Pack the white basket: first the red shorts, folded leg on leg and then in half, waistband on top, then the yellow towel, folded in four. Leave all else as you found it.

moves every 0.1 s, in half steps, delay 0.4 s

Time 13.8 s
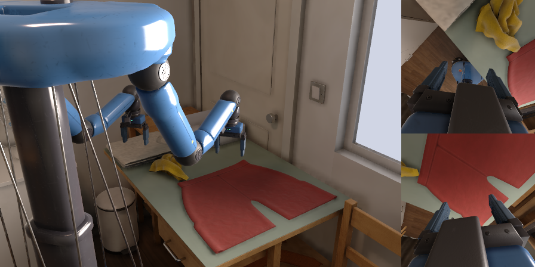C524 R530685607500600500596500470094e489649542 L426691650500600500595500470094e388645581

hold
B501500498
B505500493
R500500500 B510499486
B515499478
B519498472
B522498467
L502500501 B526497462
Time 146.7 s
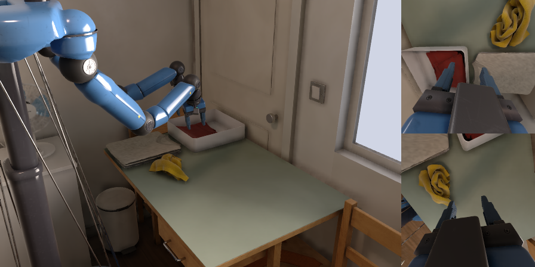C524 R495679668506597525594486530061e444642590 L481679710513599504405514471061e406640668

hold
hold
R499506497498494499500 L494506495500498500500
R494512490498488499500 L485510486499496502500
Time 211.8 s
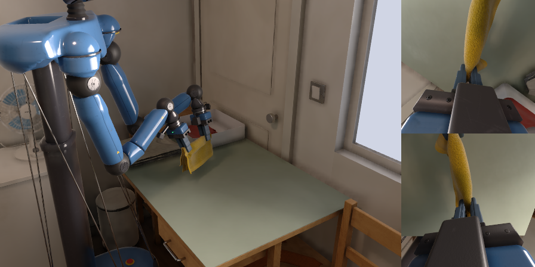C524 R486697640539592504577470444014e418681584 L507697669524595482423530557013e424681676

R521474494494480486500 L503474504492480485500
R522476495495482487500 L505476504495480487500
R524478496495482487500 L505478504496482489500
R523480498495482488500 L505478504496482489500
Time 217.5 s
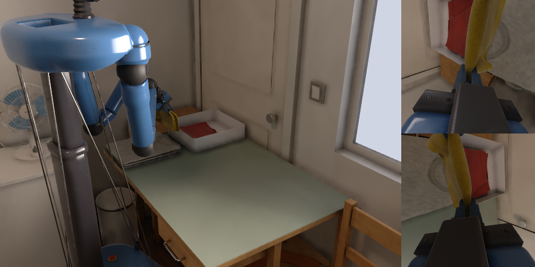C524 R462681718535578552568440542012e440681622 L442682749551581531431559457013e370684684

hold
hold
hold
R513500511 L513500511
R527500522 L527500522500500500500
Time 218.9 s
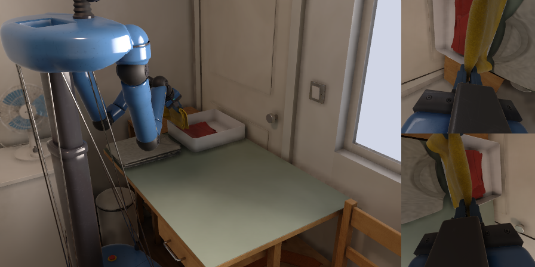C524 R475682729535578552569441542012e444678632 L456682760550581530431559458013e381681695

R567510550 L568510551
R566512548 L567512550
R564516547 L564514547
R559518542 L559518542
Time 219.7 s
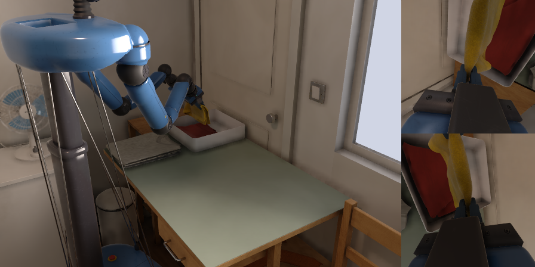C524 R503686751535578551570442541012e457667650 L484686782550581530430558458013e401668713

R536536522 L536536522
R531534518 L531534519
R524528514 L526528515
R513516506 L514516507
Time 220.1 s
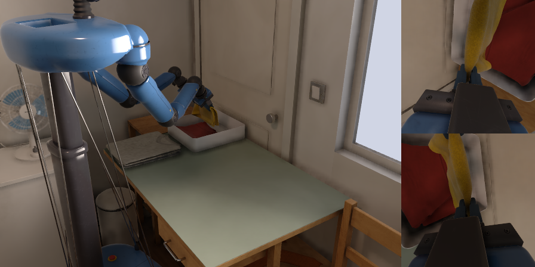C524 R515692759535578551570442541012e463661656 L497692789550581530430559458013e409660719

hold
hold
hold
hold
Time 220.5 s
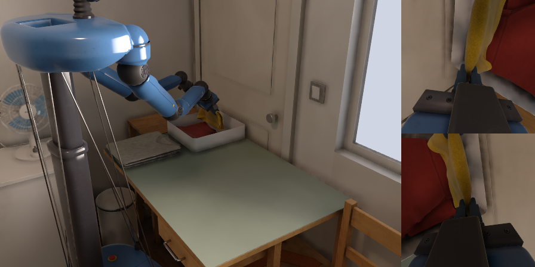C524 R522700763535578551570441541012e468655660 L504700794550581530431559458013e415652723

R500500500
hold
hold
hold
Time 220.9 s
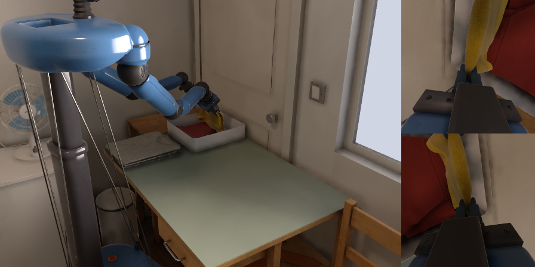C524 R523700763536578551570441541012e468655661 L504700794551581530431559458013e415652723

hold
R496506498 L496506498
R493516496 L493516496
R490522493 L489522495
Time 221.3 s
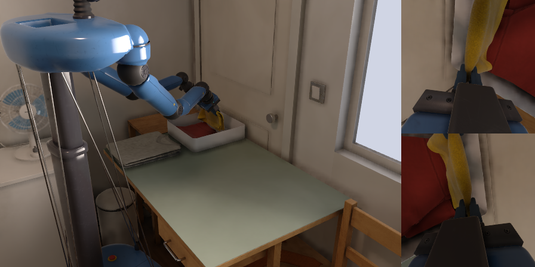C524 R523700763536578551570441541012e468655661 L505700794550581530431559458013e415652723

R488522492 L488522492
R486520491 L486520491
R483520489 L483520489
R478522487 L479522488499500502500
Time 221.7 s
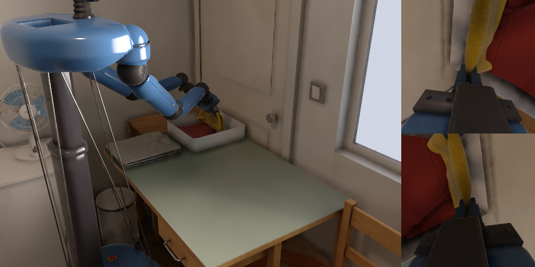C524 R522702763536578551570441541012e467655660 L504702794550581530431559458013e415653723

R476520486497498501500 L476520486
R471518482496498505500 L470518483496500505500
R468516480494500508500 L467516482494500508500
R466518479493500510500 L466516479493498510500
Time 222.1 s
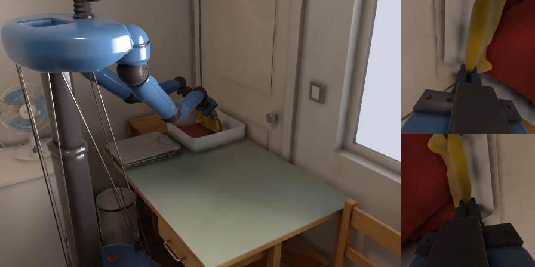C524 R519707761535578551570441541012e465658658 L501707792550581530431559458013e412657720

R466516479495500511500 L464518478493498510500
R468520480494500513500 L467518482495500511500
R469522481492500512500 L469522482494500513500
R472522484493500510500 L472522484492500512500
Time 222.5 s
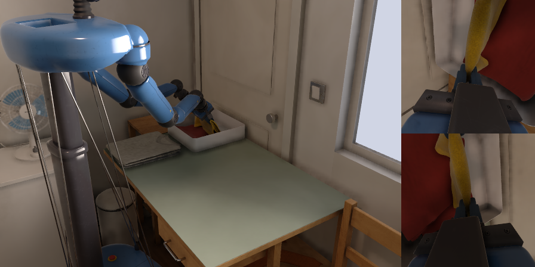C524 R513711757533581549571445543012e462662655 L495711788548583528428555458013e408661718

R474524485493500510500 L475524483493500510500
R476524486493498510500 L478524485493500510500
R478524485493498510500 L479524488495500511500
R482522487495500511500 L481522489495500511500
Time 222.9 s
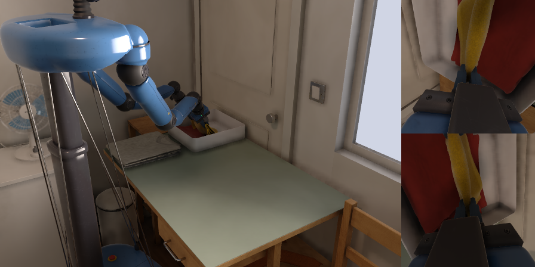C524 R506716753526585546576453545012e460665652 L487715784541588525425548455013e405664715

R485520490495500511500 L483520489495500511500
R486518491494500508500 L486516491496500509500
R488514492495500506500 L488514492495500506500
R493508496 L493510496496500505500
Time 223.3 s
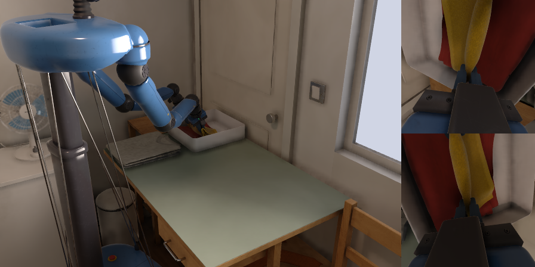C524 R501721750520589541578460548012e460666651 L482721781534592520421540453013e404665714

hold
hold
hold
hold
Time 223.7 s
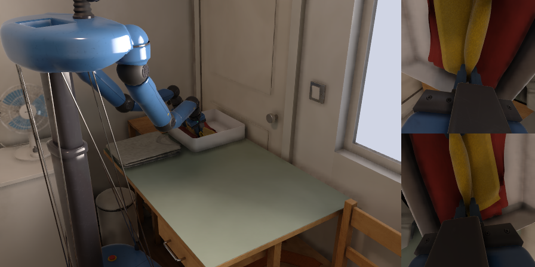C524 R498725748514591538581467549012e460666651 L479725779529594517419533452013e404665714

R501498498499502502538 L498500499499500502537
L498500499500500500500
R500500500500500500500
hold
hold
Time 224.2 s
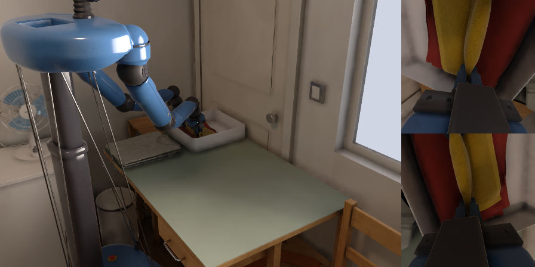C524 R497726748514591538581467549012e460665652 L479725779528595516419533452013e404665715

hold
hold
hold
hold
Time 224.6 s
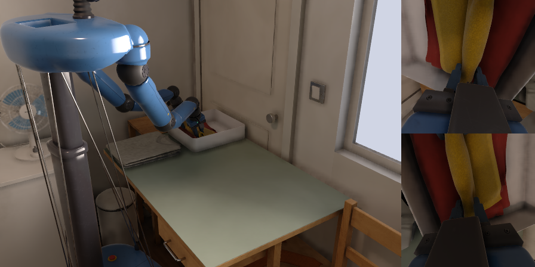C524 R497726748514591538581467548035e460665651 L479726779528594516419533452040e404665715

R492496494 L494496495
R481490489 L481490489
R478476487 L478476487
R483458489 L483458489
R488444492 L488444492
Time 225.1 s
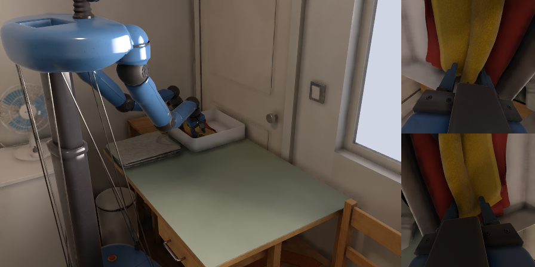C524 R497726748514591538581468548050e460665652 L479726779528595516419533452050e404665715

R488438492 L488438492
R487434494500500500500 L488434492
R487430494501500498500 L488430492501500498500
R486428493 L487428494
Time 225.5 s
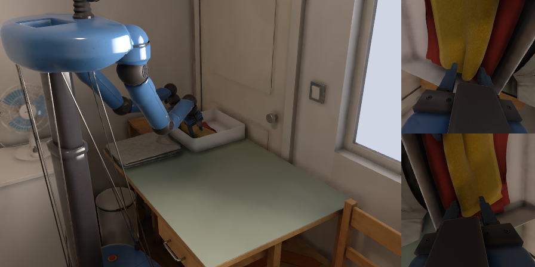C524 R494720746514591538581467548050e457668648 L475720777528594516419533452050e401668712

R486428491501500498500 L484428492501500498500
R486430491502500496500 L485430490
R485434490 L485436490501500498500
R485440490501500498500 L486440491
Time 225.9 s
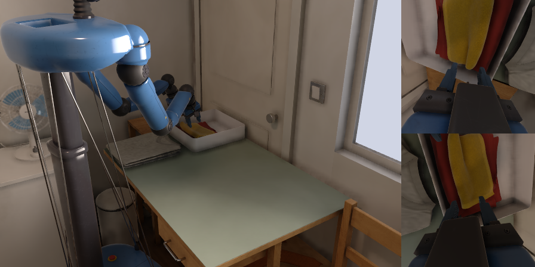C524 R491706744515591538581467548050e456669648 L473706775529594517419534452050e399669711

R484446492 L486446491501500498500
R486452493501500498500 L486452491502500496500
R488458492 L487460494
R492472494501500498500 L491472496
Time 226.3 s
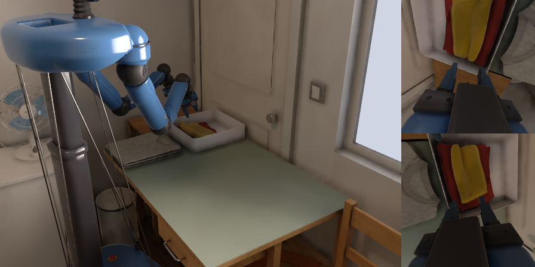C524 R488690742516590539580465548050e455668649 L469690773530594518420535452050e399669712

hold
hold
hold
hold
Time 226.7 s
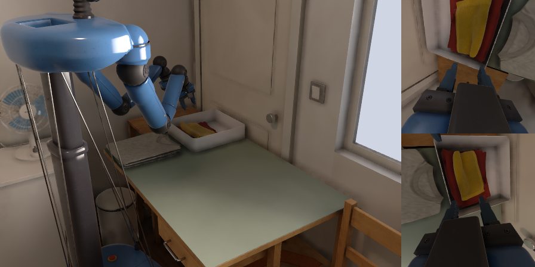C524 R485680740517590540580463548050e454667651 L466680771532593519420537452050e400668713

L510516507502500501460
L520532514502500501460
L526542519500500500460
L529548523
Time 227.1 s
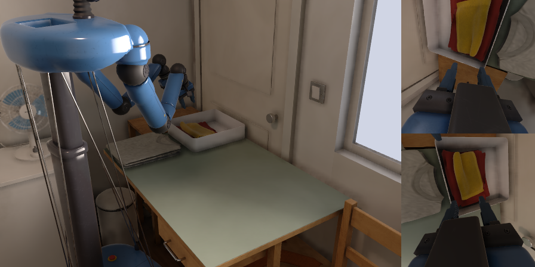C524 R484678740518590540580463547050e454667651 L466678771532593519420537452050e400668713

L532554522501500498460
L532556522501500498467
L530560521
L530564521
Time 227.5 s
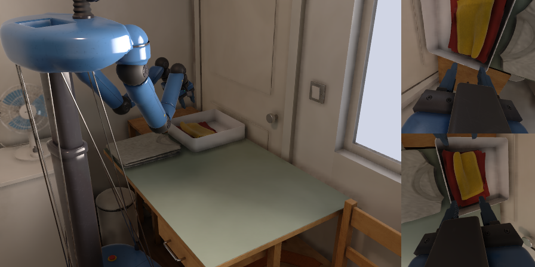C524 R484678740518590540580463547050e454667651 L469684774532593519420537452048e401668713

L531570519500500500500
L531572518
L524570514499500502500
L515564510
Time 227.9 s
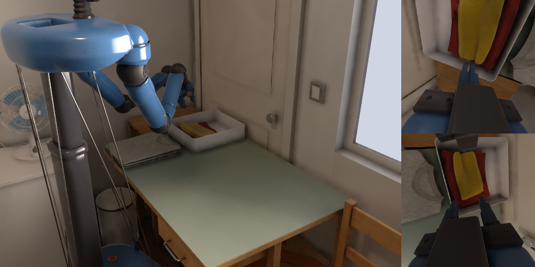C524 R484678740518590540580463547050e454667651 L476697779532593519420537452000e403666715

L507558504501500503500
L498550499
L492536494499500502500
L488522492498500504500
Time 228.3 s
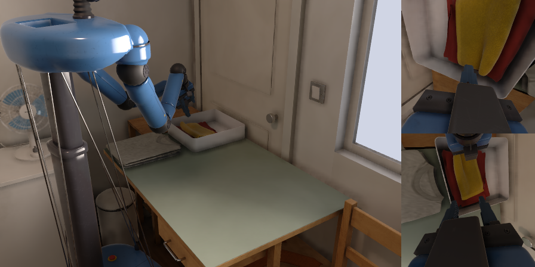C524 R484678740518590540580463547050e454667651 L483713783531593518420536452000e406662717

L481508489498500504500
L474504485496500505500
L474502485496500505500
L475500483497500505500
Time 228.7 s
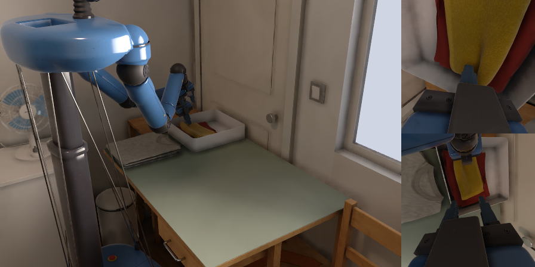C524 R484678740518590540580463547050e454667651 L483724783529594518419534452000e407661718

L476500486496500507500
L479502488496500507500
L483500489496500507500
L484500488495500506500
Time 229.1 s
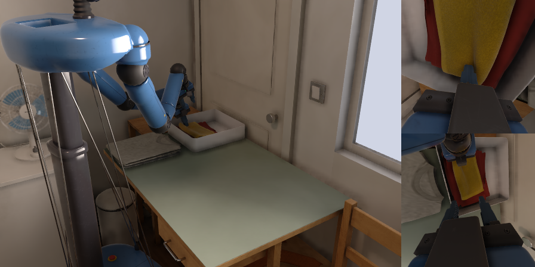C524 R484678740518590540580463547050e454667651 L478726780526595515418530451000e405664716

L485500490495500506500
L486500493497500505500
hold
hold
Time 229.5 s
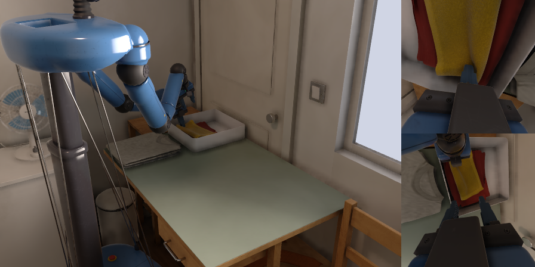C524 R484678740518590540580463547050e454667651 L474726777521597513417525451000e403666714

hold
hold
hold
hold
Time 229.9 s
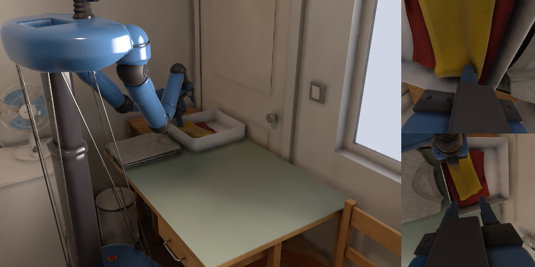C524 R484678740518590540580463547050e454667651 L471726776518598511416521450000e402666714

hold
L499482497
L497462496
L496448498501500498500
L496440498502500496520
L495432497503500495500
L493428496504500493540
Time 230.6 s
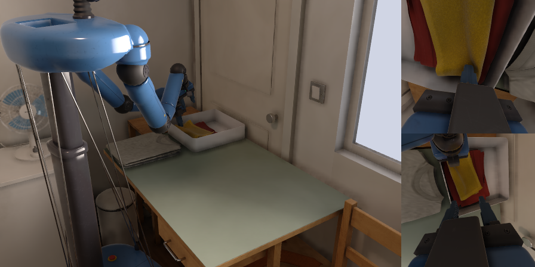C524 R484678740518590540580463547050e454667651 L471723775518598511416521450000e402666714

L490424493504500493540
L490424493504500493540
L490424493505500494534
L489426495505500494526
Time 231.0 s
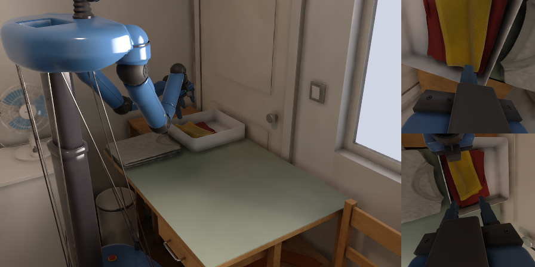C524 R484678740518590540580463547050e454667651 L470710775522597513417525451000e401668713

L489432495504500493500
L489438495504500493500
L492448494503500495500
L494458495502500496500
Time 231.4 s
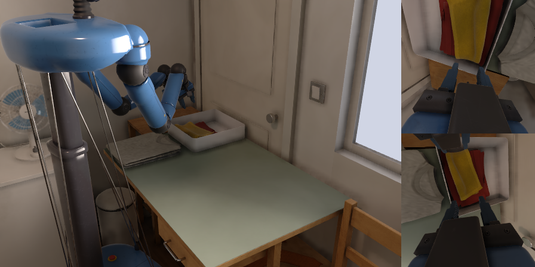C524 R484678740518590540580463547050e454667651 L468693773527595516418531452053e400669712

L497476496
L498494499501500498503
L500500500
hold
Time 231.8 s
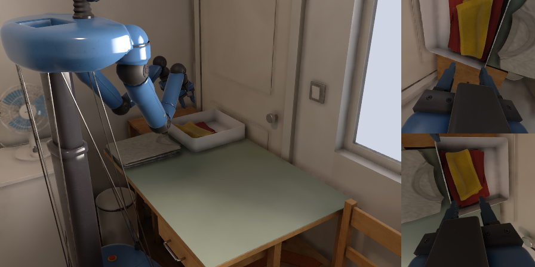C524 R484678740518590540580463547050e454667651 L465680772531593519420537452058e399668713

hold
hold
hold
hold
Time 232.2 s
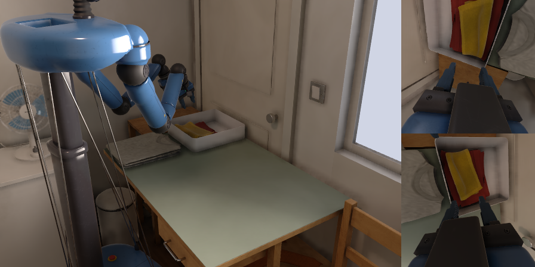C524 R484678740518590540580463547050e454667651 L465678772532593519421538452058e399668713

hold
hold
hold
hold
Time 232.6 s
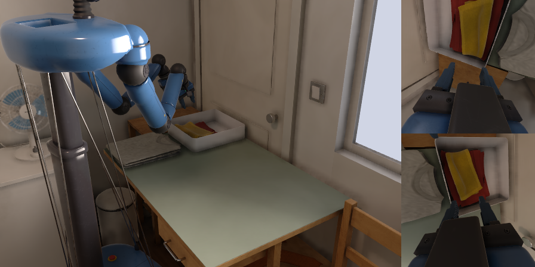C524 R484678740518590540580463547050e454667651 L465678772532593519421538452061e399668713

hold
hold
hold
hold
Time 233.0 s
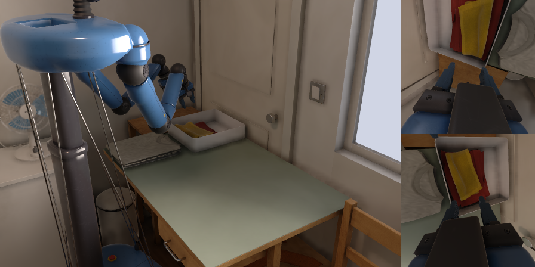C524 R484678740518590540580463547050e454667651 L465678772532593519421538452061e399668713

done
